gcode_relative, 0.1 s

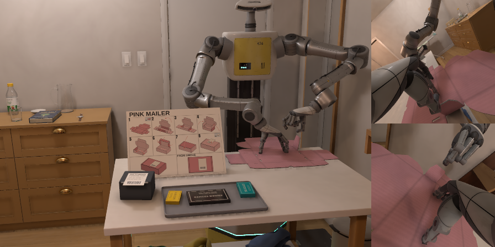R 566 8 16, 2 3 -100, -1 100 3, 104, tips 9 -11 132, 25 113 135, 6 113 135, -11 114 131. L 516 117 101, 1 -30 -95, -2 95 -30, 29, tips 15 -19 122, 16 -83 123, 7 -47 80, -11 -44 71. Base. Camera 2360 -526 633, -97 6 -25, 6 100 -2

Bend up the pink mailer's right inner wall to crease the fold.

T1 G91 G1 X0.0 Y0.0 Z0.0 A0.0 B0.0 C0.0 S92.9
T2 G91 G1 X10.9 Y18.8 Z-6.1 A1.0 B0.0 C-0.1 S29.3
